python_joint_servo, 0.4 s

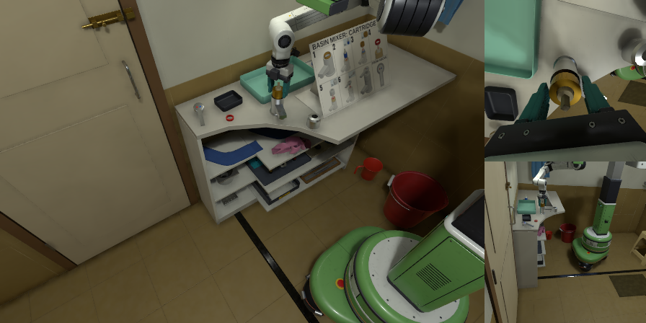R joints 50 80 -113 109 -108 71 135, 701 34 907, 0 1 -100, -95 -31 0, 56. Torso joints 524. Base. Camera 6 673 1587, 54 -35 -77, -58 -81 -4
arm.servo_j([0.878, 1.391, -1.977, 1.895, -1.877, 1.247, 2.354])
arm.gripper.move(0.056)
torso.move(0.524)
base.move(0.000, 0.000, 0.000)

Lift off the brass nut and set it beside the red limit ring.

arm.servo_j([0.877, 1.392, -1.977, 1.894, -1.875, 1.248, 2.352])
arm.gripper.move(0.016)
